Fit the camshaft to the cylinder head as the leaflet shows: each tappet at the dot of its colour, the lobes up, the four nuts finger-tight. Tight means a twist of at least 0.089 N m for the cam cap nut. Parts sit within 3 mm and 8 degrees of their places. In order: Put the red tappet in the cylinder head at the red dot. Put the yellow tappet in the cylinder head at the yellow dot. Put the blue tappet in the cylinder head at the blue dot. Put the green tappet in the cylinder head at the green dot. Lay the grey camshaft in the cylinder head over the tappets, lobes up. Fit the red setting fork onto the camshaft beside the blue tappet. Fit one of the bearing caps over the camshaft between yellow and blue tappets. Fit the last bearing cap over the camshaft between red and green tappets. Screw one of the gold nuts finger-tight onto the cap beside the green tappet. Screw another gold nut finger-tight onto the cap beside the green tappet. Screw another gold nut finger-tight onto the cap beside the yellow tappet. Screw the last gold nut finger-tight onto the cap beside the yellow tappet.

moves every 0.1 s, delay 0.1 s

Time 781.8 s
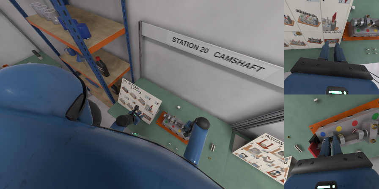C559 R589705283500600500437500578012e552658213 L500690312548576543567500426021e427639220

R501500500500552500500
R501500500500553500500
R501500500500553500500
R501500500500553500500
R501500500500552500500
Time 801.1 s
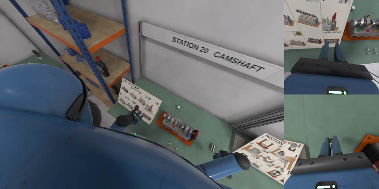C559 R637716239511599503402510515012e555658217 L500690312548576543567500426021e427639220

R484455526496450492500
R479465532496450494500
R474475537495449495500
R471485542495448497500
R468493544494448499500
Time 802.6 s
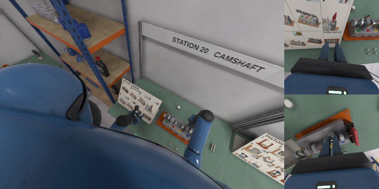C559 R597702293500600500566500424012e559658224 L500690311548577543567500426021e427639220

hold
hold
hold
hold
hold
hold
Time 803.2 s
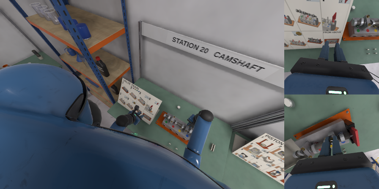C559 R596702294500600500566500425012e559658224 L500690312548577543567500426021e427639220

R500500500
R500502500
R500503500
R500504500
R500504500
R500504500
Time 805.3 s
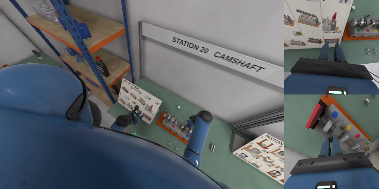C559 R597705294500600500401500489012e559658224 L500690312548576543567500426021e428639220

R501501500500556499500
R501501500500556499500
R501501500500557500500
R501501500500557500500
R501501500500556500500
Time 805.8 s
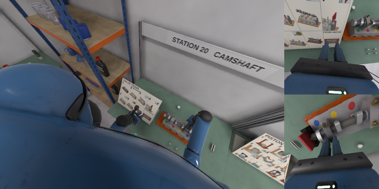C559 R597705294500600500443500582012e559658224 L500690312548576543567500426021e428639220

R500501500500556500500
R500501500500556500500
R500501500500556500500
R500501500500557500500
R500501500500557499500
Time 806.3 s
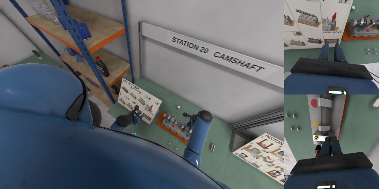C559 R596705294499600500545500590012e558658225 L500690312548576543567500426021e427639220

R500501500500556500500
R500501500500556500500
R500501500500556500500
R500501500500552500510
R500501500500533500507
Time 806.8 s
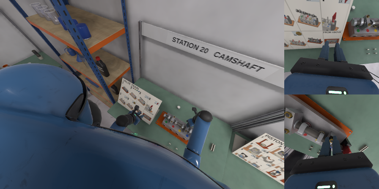C559 R596705294499600500600501504012e558658224 L500690312548576543567500426021e427639220

hold
hold
R500500500500496500500
R500499500500476500500
R500499500500454500500
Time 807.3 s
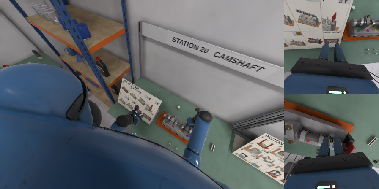C559 R596705294499600500600501492019e558658224 L500690312548577543567500426021e427639220

R500499500500445500500
R500499500500443500500
R500499500500443500500
R500499500500443500500
R500499500500443500500
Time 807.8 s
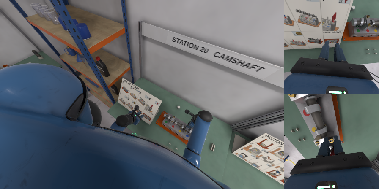C559 R596705294500600500556500583019e558658224 L500690312548576543567500426021e427639220

R500499500500443500500
R500500500500443500500
R500500500500443500500
R500500500500443500500
R500500500500443500500
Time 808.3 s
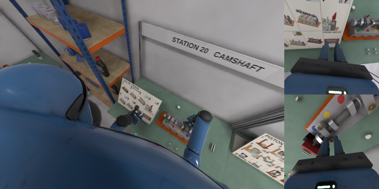C559 R596705294500600500453500588019e558658224 L500690312548576543567500426021e427639220

R500500499500443500500
R500500499500443500500
R500500500500443500500
R500500500500443500500
R500499500500443500500
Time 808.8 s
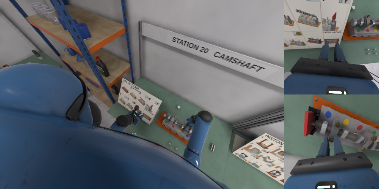C559 R596705294500600500400500499019e558658224 L500690312548576543567500426021e427639220

R500499500500443499500
R500500500500443499500
R500500500499443500500
R500500500500443500500
R500500500500443500500
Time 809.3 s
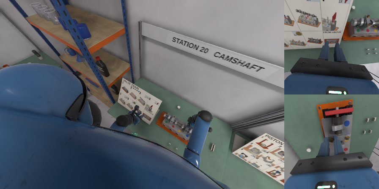C559 R597705294500600500455500411019e558658224 L500690312548576543567500426021e427639220

R500500500500443500500
R500499500500448500481
R500499500500468500500
R500500500500489500500
hold
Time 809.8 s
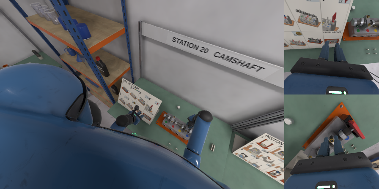C559 R596705294500600500536500407019e558658224 L500690312548576543567500426021e427639220

hold
R500500500500500500500
R500500500500504500500
R500500500500524500500
R500500500500546500500
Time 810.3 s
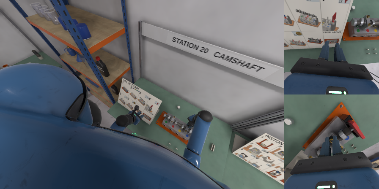C559 R597705294500600500529500404012e558658224 L500690312548576543567500426021e427639220

R500500500500555500500
R500500500500556500500
R500500500500557500500
R500500500500557500500
R500500500500557500500
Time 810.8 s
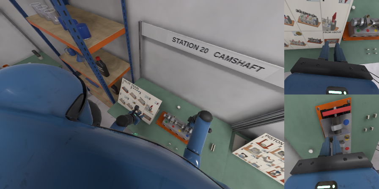C559 R597705294500600500432500427012e558658224 L500690312548576543567500426021e427639220

R500500501500557500500
R500500501500557500500
R500500501500557500500
R501500501500557500500
R501500501500557500500
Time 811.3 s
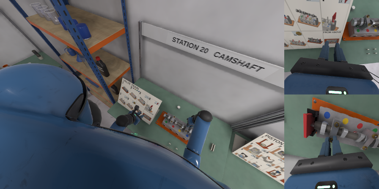C559 R596705294500600500404500527012e558658225 L500690312548576543567500426021e427639220

R501500501500557499500
R501500500500557499500
R501500500500557499500
R501500500500557500500
R501500500500557500500
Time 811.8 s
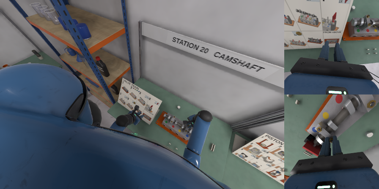C559 R596705294500600499479500598012e559658224 L500690312548576543567500426021e428639220

R501500500500557499500
R501500500500557499500
R501500500500557500500
R501500500500557500500
R501500500500557499500
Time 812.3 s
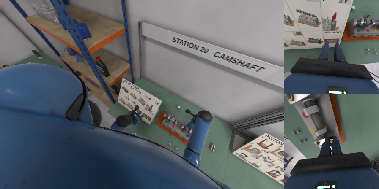C559 R596705294499600500577501564012e559658225 L500690312548576543567500426021e428639220

R501500500500557499500
R501500500500553499500
R501500500500533500500
R500500500500511500500
hold
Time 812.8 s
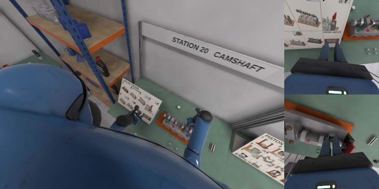C559 R597705294499600500599501485012e559658225 L500690312548576543567500426021e428639220

hold
R500500500500500500510
R501500500500500499507
hold
R500500500500500500500
hold
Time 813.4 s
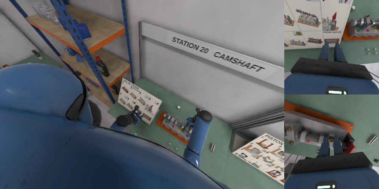C559 R597705294500600500599500485019e559658224 L500690312548576543567500426021e428639220

hold
R500500500500496500500
R500500500500476500500
R500500500500454500500
R500500500500445500500
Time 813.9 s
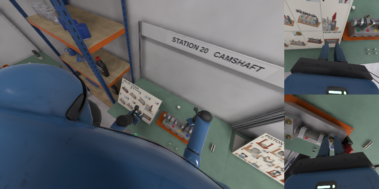C559 R596705294500600500599500511019e558658224 L500690312548576543567500426021e427639220

R500500500500443500500
R500500500500443500500
R500500499500443500500
R500500499500443500500
R500499500500443500500
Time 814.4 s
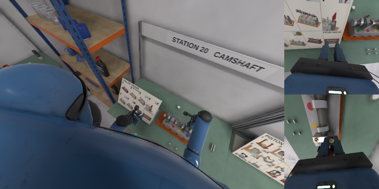C559 R596705294500600500537500593019e558658224 L500690312548577543567500426021e427639220

R500499500500443500500
R500500500500443500500
R500500500500443500500
R500500500499443500500
R500500500499443500500
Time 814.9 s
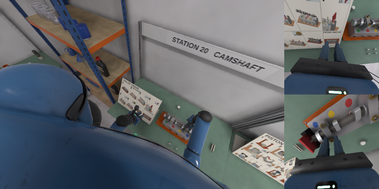C559 R597705294500600500434500576019e558658224 L500690312548576543567500426021e427639220

R500500500500443500500
R500500500500443500500
R500500500500444500500
R500499500500443500500
R500499500500443500500
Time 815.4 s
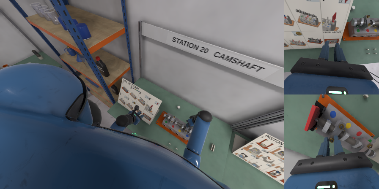C559 R597705294500600500403500477019e558658224 L500690312548576543567500426021e427639220

R500500500500443500500
R500500500500443500500
R500500500500443500500
R500500500500443500500
R500500500500443500500
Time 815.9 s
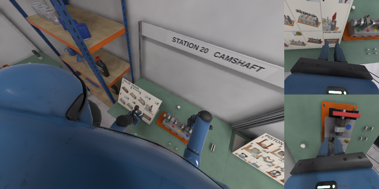C559 R597705294500600500476500403019e558658224 L500690312548576543567500426021e427639220

R500499500500447500481
R500499500500467500500
R500500500
hold
hold
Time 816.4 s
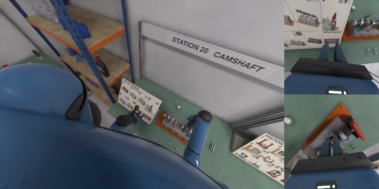C559 R597705294500600500536500407013e558658224 L500690312548576543567500426021e427639220

hold
R500500500500504500500
R500500500500522500500
R500500500500542500500
R500500500500551500500
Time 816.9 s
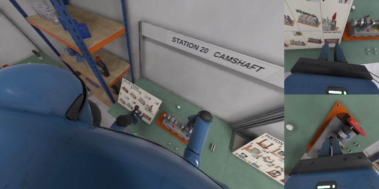C559 R597705294500600500514500401012e558658224 L500690312548576543567500426021e427639220

R500500500500552500500
R500500500500552500500
R500500501500553500500
R500500501500553500500
R500500501500553499500
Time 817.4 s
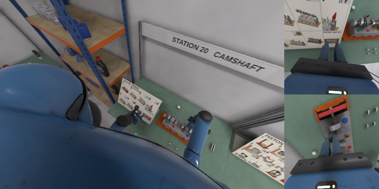C559 R597705294500600500424500435012e558658224 L500690312548576543567500426021e427639220

R500500501500553499500
R500500501500552500500
R500500501500552500500
R501500501500553500500
R501500501501552500500
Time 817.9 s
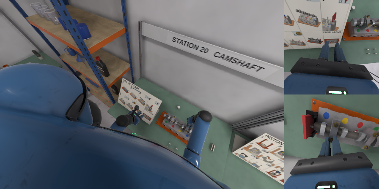C559 R596705294500600499405500530012e558658225 L500690312548576543567500426021e427639220

R501500501501552499500
R501500501500553499500
R501500501500553500500
R501500501500553500500
R501500501500553499500
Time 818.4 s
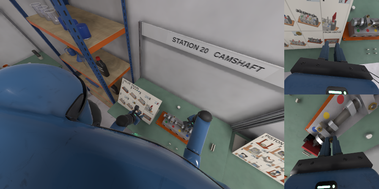C559 R596705294499600500474500597012e559658224 L500690312548576543567500426021e428639220

R501500500500553499500
R501500500500552500500
R501500500500552500500
R501500500500553500500
R501500500500553500500
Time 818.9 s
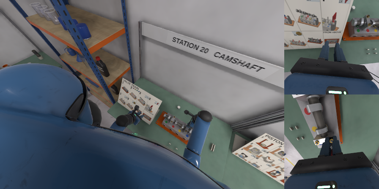C559 R596705294499600500568500573012e559658224 L500690312548576543567500426021e428639220

R501500500500552500500
R501500500500553500500
R501500499500549500510
R501500499500530500507
R500500499500511500500
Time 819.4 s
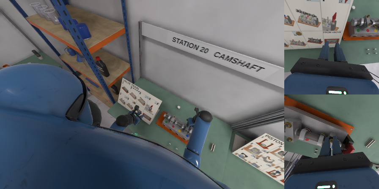C559 R597705294500600500599500489012e558658224 L500690312548576543567500426021e428639220

hold
R500500500500495500500
R500500500499475500500
R500500500499454500500
R500500500500445500500
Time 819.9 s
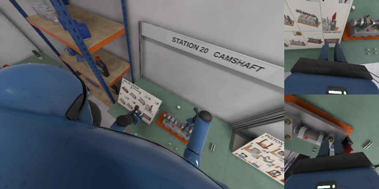C559 R596706294500600500599500510019e558658224 L500690312548576543567500426021e427639220

R500500500500443500500
R500500500500443500500
R500500500500443500500
R500499500500443500500
R500499500500443500500
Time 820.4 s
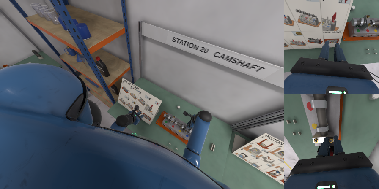C559 R597706294500600500537500593019e558658224 L500690312548576543567500426021e427639220

R500500500500443500500
R500500500500443500500
R500500500499443500500
R500500500499443500500
R500500500500443500500
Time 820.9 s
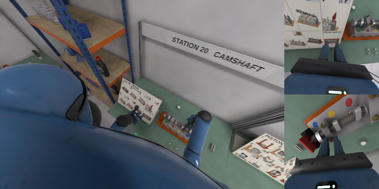C559 R597706294500600500435500576019e558658224 L500690312548576543567500426021e427639220

R500500500500443500500
R500499499500444500500
R500499500500444500500
R500500500500443500500
R500500500499443500500
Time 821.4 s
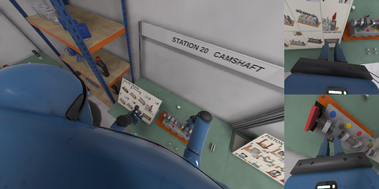C559 R597706294500600501403500478019e558658224 L500690312548576543567500426021e427639220

R500500500499443500500
R500500500500443500500
R500500500500443500500
R500500500500443500500
R500499500500443500500
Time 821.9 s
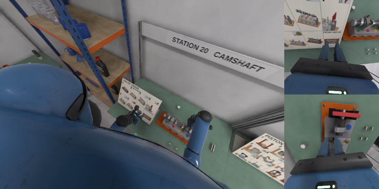C559 R597706294500600500475500403019e558658224 L500690312548576543567500426021e427639220

R500499500500447500500
R500500500500467500500
hold
hold
hold
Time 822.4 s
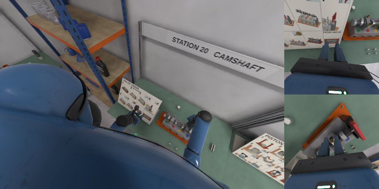C559 R597706294500600500536500407019e558658224 L500690312548576543567500426021e427639220

R499500500500500500481
hold
hold
hold
R500499500
hold
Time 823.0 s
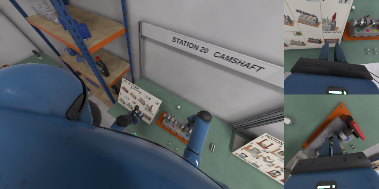C559 R596706294500600500536500407012e558658224 L500690312548576543567500426021e427639220

R500499500500512500500
R500499500500533500500
R500500500501548500500
R500500500501552500500
R500500500500553500500
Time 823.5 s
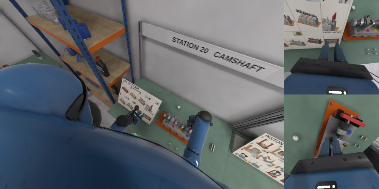C559 R596706294500600500483500401012e558658224 L500690312548576543567500426021e427639220

R500500500500553500500
R500500500500552500500
R500500500500552500500
R500500500500553500500
R500500500500553500500
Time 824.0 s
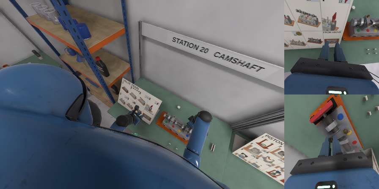C559 R596706294500600500408500461012e558658224 L500690312548576543567500426021e427639220

R500500500500552500500
R501500500500553500500
R501500500500553500500
R501500500500552500500
R501500500500553500500
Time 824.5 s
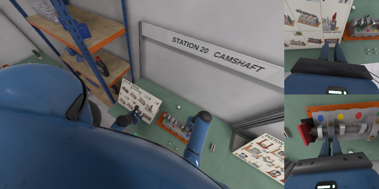C559 R597706294500600500418500557012e558658224 L500690312548576543567500426021e428639220

R501500500500553500500
R501500500500552500500
R501500500500552499500
R501500500500553499500
R501500500500553500500
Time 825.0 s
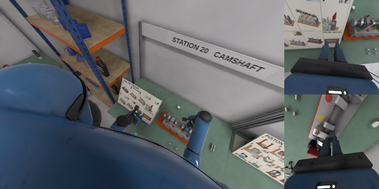C559 R597706294500600500504500600012e558658224 L500690312548576543567500426021e428639220

R501500500500552500500
R501500500500552500500
R501500500500553500500
R501500500500553500500
R501500500500552499500
